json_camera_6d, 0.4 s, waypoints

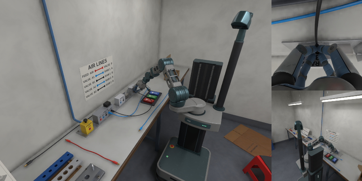R 4 1 1615, -50 56 66, -86 -23 -46, 11, tips 0 -12 160, 14 0 160, 0 18 157, -18 0 157. Base. Camera 822, -1 -88 -47
{"arm": {"position": [0.004, 0.001, 1.615], "rotation": [0.102, 0.796, -0.596, -0.860, -0.231, -0.456], "gripper": 0.011, "thumb": [0.000, -0.012, 0.160], "index": [0.014, 0.000, 0.160], "middle": [0.000, 0.018, 0.157], "ring": [-0.018, 0.000, 0.157]}, "base": [0.000, 0.000, 0.000]}

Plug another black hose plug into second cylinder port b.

{"arm": {"position": [0.000, -0.001, 1.616], "rotation": [0.101, 0.799, -0.592, -0.857, -0.232, -0.461], "gripper": 0.000, "thumb": [0.000, 0.027, 0.131], "index": [-0.039, 0.000, 0.109], "middle": [0.000, 0.009, 0.157], "ring": [-0.010, 0.000, 0.157]}, "base": [0.000, 0.000, 0.001]}
